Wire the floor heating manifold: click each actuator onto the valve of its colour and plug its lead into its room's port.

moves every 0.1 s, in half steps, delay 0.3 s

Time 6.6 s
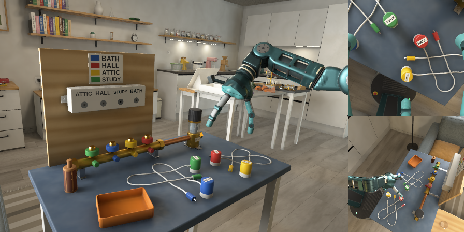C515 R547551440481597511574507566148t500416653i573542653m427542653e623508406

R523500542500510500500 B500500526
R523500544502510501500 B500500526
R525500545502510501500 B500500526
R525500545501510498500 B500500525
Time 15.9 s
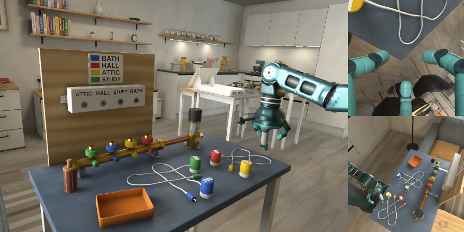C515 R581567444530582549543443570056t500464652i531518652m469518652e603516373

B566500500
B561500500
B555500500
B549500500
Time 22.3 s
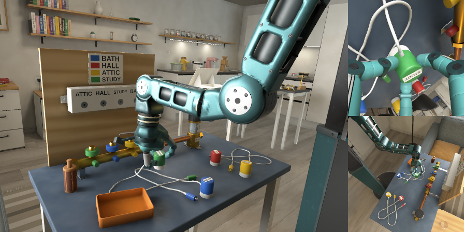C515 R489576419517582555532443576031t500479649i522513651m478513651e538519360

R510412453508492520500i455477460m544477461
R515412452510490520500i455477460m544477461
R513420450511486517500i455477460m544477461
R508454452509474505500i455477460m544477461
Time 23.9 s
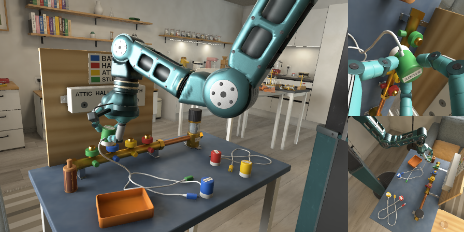C515 R453556412459581542453442567031t500479649i522513651m478513651e521510368

R477500530501480492500i454477459m545478461
R491500514501490496500i454477459m545478461
Ri454477459m545478461
Rt500529483i454477459m545478461
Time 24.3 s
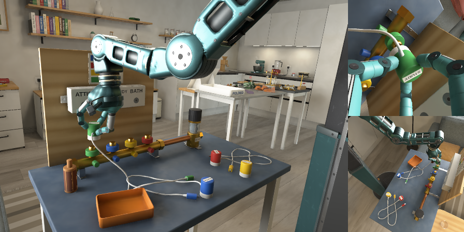C515 R441557424459587528429450550031t500479649i522513651m478512650e507497379

Ri454477459m545478461
Ri454477459m545478461
Ri454477459m545478461
Ri454477459m545478461
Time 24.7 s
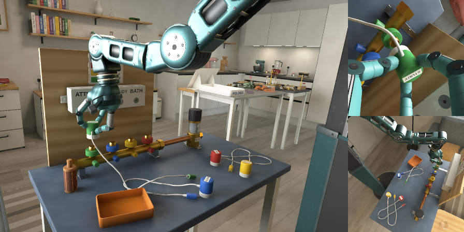C515 R441557424459587528428451549031t500479649i522513651m478512650e507496380

Ri454477458m545478460
Ri454477458m545478460
Ri454477458m545478460
Ri454477458m545478460
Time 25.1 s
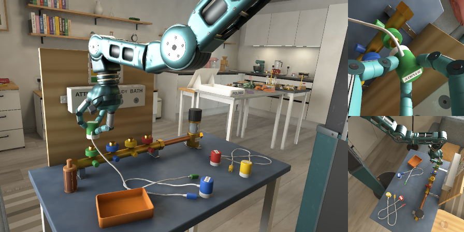C515 R441557424459587528428451549031t500479649i522513651m478512650e507496380

Rt500528483i454477458m546479460
Ri454478458m546479460
Ri454478458m546479460
Rt500528484i454478458m546479460
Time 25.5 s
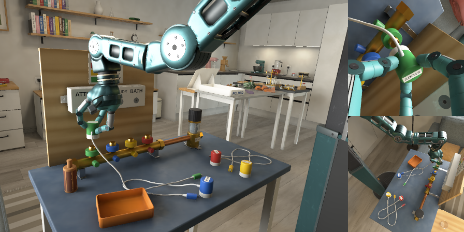C515 R441557424459587528428451549031t500479649i522513651m478512650e507496380

Ri454478458m546479460
Ri454478458m546479460
R498506499i454478458m546479460
R494518498i454478458m546479460
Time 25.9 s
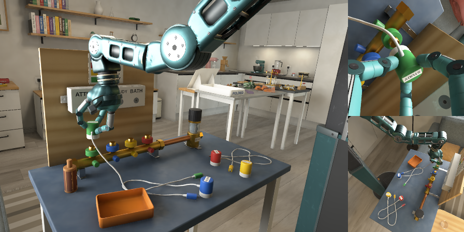C515 R441557424459587528428451549031t500479650i522513651m478512650e507496380

R493528495499500497500i454478458m546479460
R495532496i453478458m546479460
R498528499i453478457m546479459
R500524500i453478457m546479459
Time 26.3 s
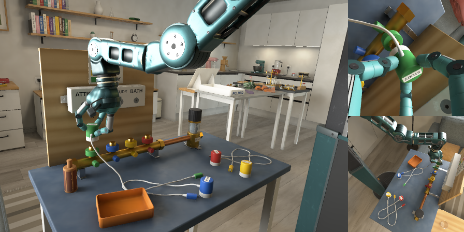C515 R440560424460587528428451549031t500479650i522513651m478512650e505495380

R500518500i454478457m546479459
R500518500t500527484i454478457m546479459
R500518500i454478458m546479460
R500520500t500527485i454478459m546479460
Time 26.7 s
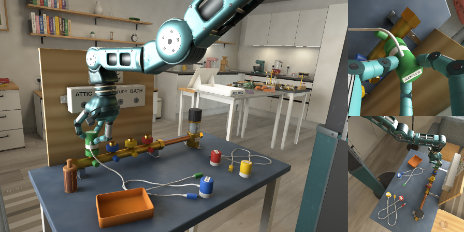C515 R440566424460588527428452549031t500479650i522513651m478512650e504493381

R500528500i454479460m546479460
R500534500t500532478i457475463m543475463
R498538499
R498538499
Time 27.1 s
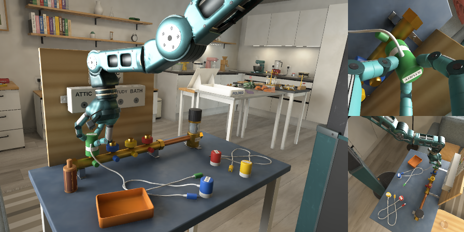C515 R440567424459587528428451549031t500479649i522513650m478513650e503491382

hold
Rt500531481
hold
R498532499
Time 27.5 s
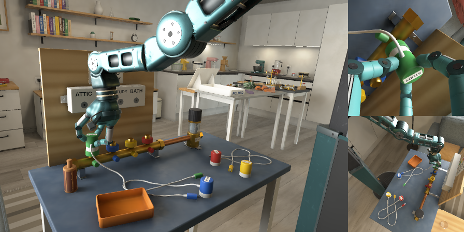C515 R440567424459587528428450549031t500480648i522513650m478513650e502491382

R498518499
R498508499
R498502499
R498498499
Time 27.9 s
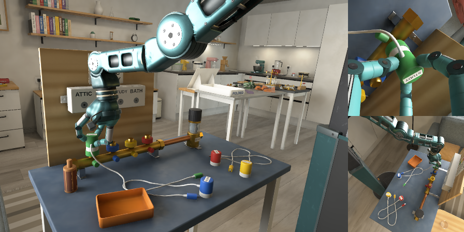C515 R440567424459587528428451549031t500479648i522513650m478513650e503492382

hold
R498498499
hold
hold
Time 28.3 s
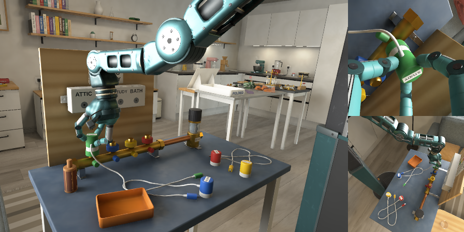C515 R440567424460588527428452549031t500479649i522513650m478513650e504493381

Rt500520489i471483482m529483482
Rt500504498i494497498m506497498
Rt500499500i500500501m500500501
Rt500499500i501500500m499500500
Rt500499500i501500500m499500500
Rt500498500i501501499m499501499
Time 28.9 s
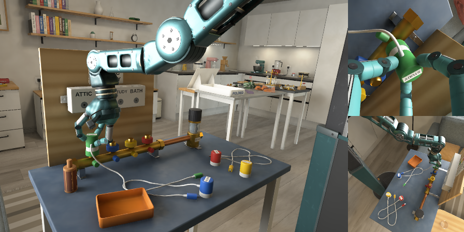C515 R440567424460588527428452549035t500478649i523514651m477513651e504493381

Rt500493501i504503500m496502500
Rt500490502i505503500m494503500
Rt500490503i504503501m495503501
Rt500495502
hold
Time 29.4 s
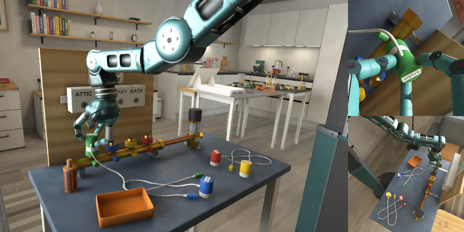C515 R440567424460588527428452549046t500470650i527516651m473516651e504493381

hold
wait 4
R503482497499508504500
R508464494497518508500
R521452488499528510500
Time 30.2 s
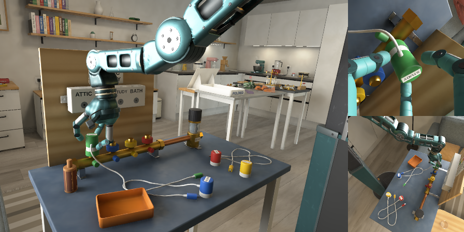C515 R440567424460588527428452549053t500465652i529517652m470517652e504493381

R536448481497534514500
R559462470499540516500i501500500
R577476461500542519500
R583486455500542517500
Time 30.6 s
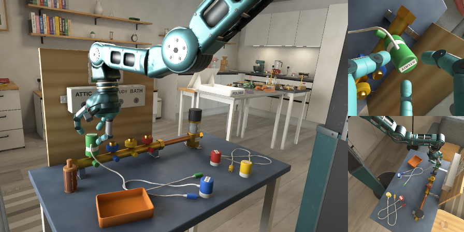C515 R444557422459585534442448562053t500465652i529517652m470517652e512502376

R583488457502542518500
R573492460503538516500
R560494468504530512500
R541496478504522508500
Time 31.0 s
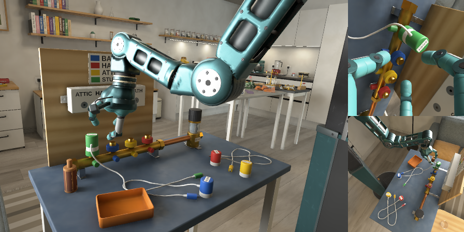C515 R461553413461579547471441575053t500465652i530517652m470517652e530515364

R526498486502514505500
R513498494
R504500499500502500500
hold
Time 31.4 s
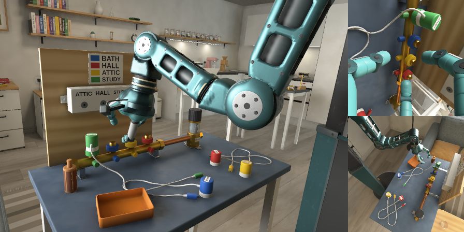C515 R470552408464576555487438578053t500465652i530517652m470517652e541520356

hold
R518508496499502497500
R542516489499504496500
R567524485498506493500
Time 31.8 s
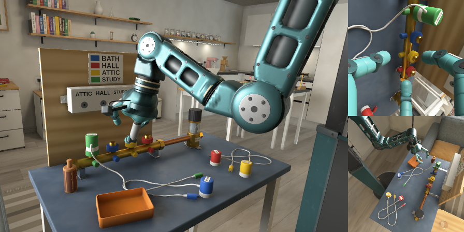C515 R471552408465576555489438578053t500465652i530517652m470517652e542520356

R585530481499508491500
R596534479498510489500
R599538477498510489500
R598538479498510489500
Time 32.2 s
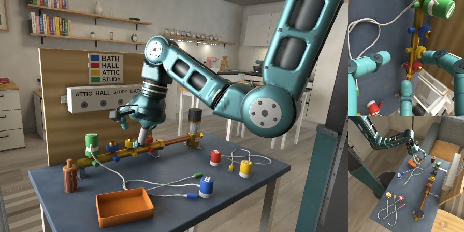C515 R484557405471578556489439579053t500465652i530517652m470517652e550522350

R598538479498510489500
R598538479498510487500
R598536479498510487500
R592534479498508489500
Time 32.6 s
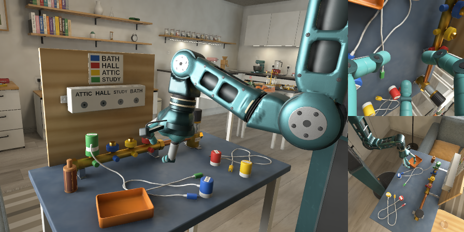C515 R506565400481581556490442581053t500465652i530517652m470517652e564522340

R578530483499508491500
R555522487500506494500
R537514492499504496500
R518506496
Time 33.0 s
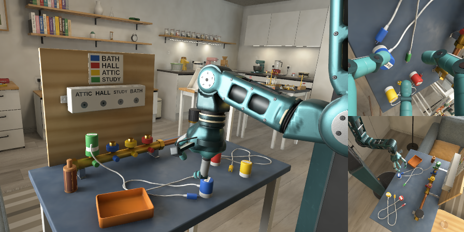C515 R524571396490583555491444582053t500465652i530517652m470517652e572519328

hold
hold
R498518512
R496536524
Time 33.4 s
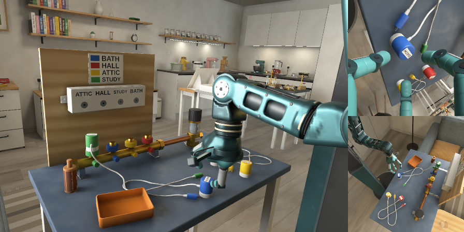C515 R530574394494583555491444583053t500465652i530517652m470517652e573518325

R496550530499502497500
R496554530
R497548520
R499534510
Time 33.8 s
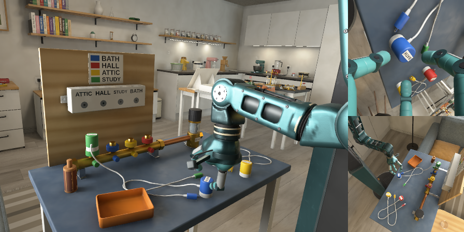C515 R530580398495583555491445583053t500465652i530517652m470517652e570519328

R499518502
hold
R501500498
hold
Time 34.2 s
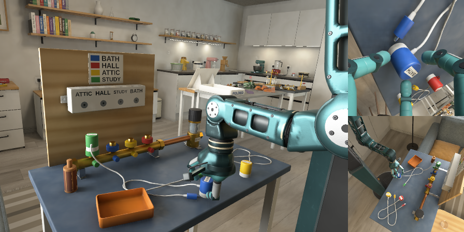C515 R529588401495583555491445583053t500465652i530517652m470517652e568520330

Rt500503500i498499500m502499500
Rt500508500i494496500m507496500
Rt500512500i490494500m510494500
Rt500511500i490494500m510494500
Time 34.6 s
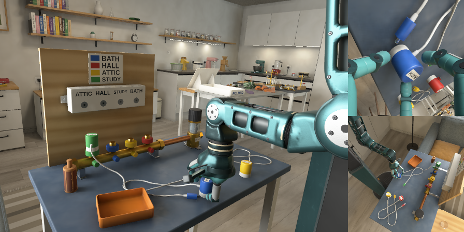C515 R530588401495583555491445583053t500465652i530517652m470517652e568520330

Rt500504498i495497498m505497498
Rt500518490i476486486m523487486
Rt500532480i461477469m539478469
Rt500534478i457475463m543475463
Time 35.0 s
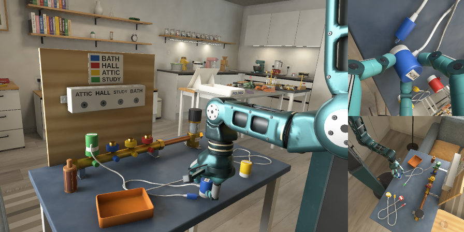C515 R530588401495583555491445583037t500475653i524514653m476514653e568520330

Rt500527484i462478471m537479472
Rt500523488i466481477m533481477
hold
hold
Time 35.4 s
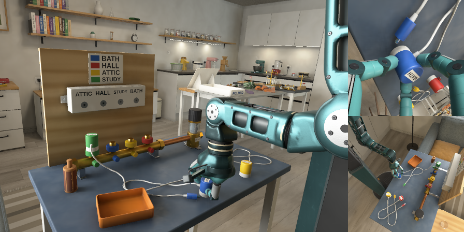C515 R530588401495583555491445583032t500478650i522513651m478513651e568520330

R496480501500492500500
R487460502500484500500
R461456503500476500500
R435458503501472503500t500525486i464480474m536481474
R428450494504476508500t500528483i460478468m539478469
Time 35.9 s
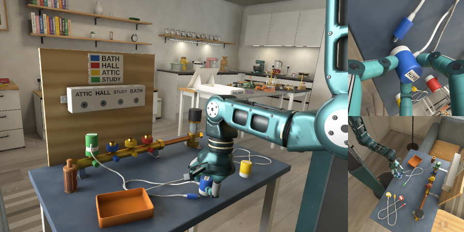C515 R528584401492584554487445582032t500478650i522513651m478513651e568520330

R436438484506484513500t500532480i457476463m543477464
R450428474509492518500t500533478i456475460m544476461
R461420467510496520500i456476461m544476462
R464416469511496523500t500532479i456476461m544476461
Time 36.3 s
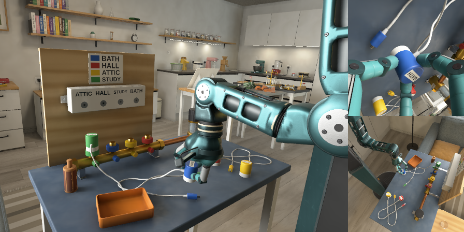C515 R514573400479581554476442578032t500479650i522513651m478513651e568521335

R457418477510492525500i456476461m544476461
R439434500510480520500i455476461m544476461
R421458526508468513500i455476461m544476461
R413486548507460505500i455476460m544476461
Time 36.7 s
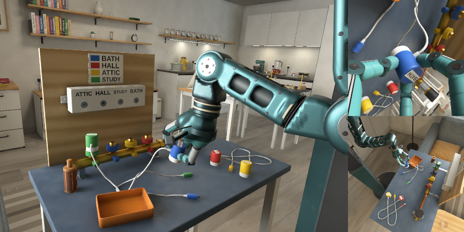C515 R504554394462571559483432571031t500479650i522513651m478513651e572520334

R415510561506456496500i455476460m544477461
R419522567504454489500i455476460m544477461
R423524569503454484500i455476461m544477462
R423522570503452480500i455476461m544477462
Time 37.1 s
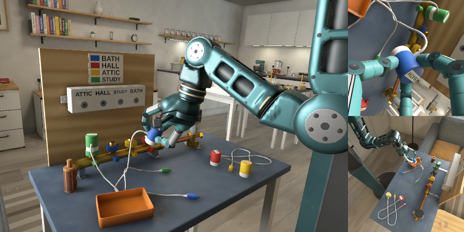C515 R485552404445568548464428560031t500479650i522513651m478513651e559522344

R422522572502452475500i455477461m545477462
R425518576500454475500i455477460m545477461
R427514576500454475500i455477460m545477461
R437508571498460476500t500532480i455477460m545477461
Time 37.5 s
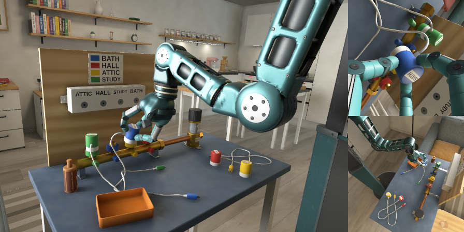C515 R470557417442575531439434544031t500479650i522513651m478512651e539518363

R449504561495466477500i455477460m545477461
R464502543497476484500i455477460m545477461
R478500526501484492500i455477460m545478461
R490500509501492496500i455477460m545478461
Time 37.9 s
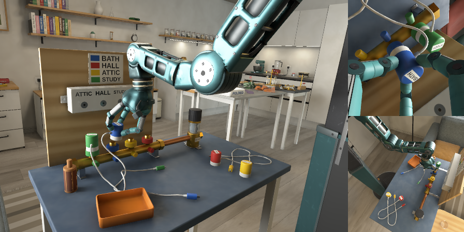C515 R456559434450586511417449521031t500479650i522513651m478512651e519503383

Rt500530482i456478463m543479464
R501500498t500524487i461481471m539482472
Rt500521490i464484476m536484477
Ri464484476m536484477
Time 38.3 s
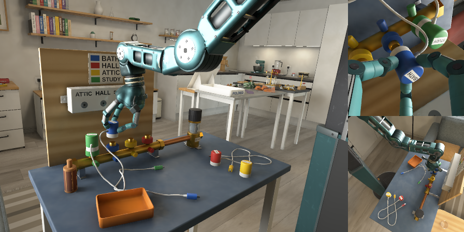C515 R454559436452587509414451517031t500479650i522513651m478513651e514497388

Ri464484475m536484476
Rt500522489i464484475m536484476
Ri464484475m536484476
Ri464484475m536484476
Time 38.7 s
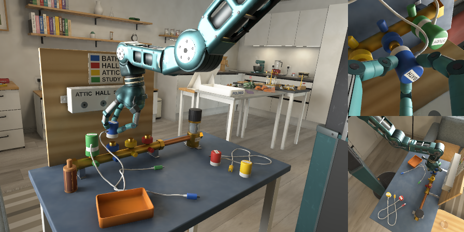C515 R454559436452587509414451517032t500478651i522513651m478513651e514497387

Ri463484475m536484476
R500504500501500498500i463484475m536484476
R497514501502500494500t500521489i463484475m536484476
R497520501503500492500i463484475m536484476
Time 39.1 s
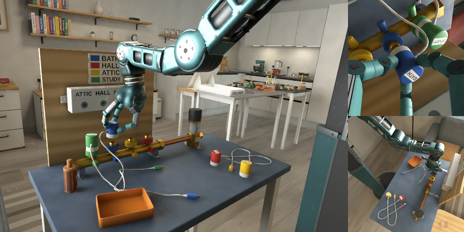C515 R454559436452587509414451517032t500478651i522513651m478513651e514497387

R500520500i463484475m536484476
R501518498i463484475m536484476
R500518500i463484475m536484476
R500518500i463484475m536484476
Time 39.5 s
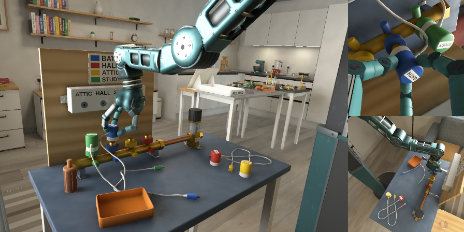C515 R454563436455589510413454516032t500478651i522513651m478513651e512495388

R500518500i463484475m536485476
R500520500i463484475m537485476
R500520500i463484475m537485476
R500528500t500524487i459481470m540482471
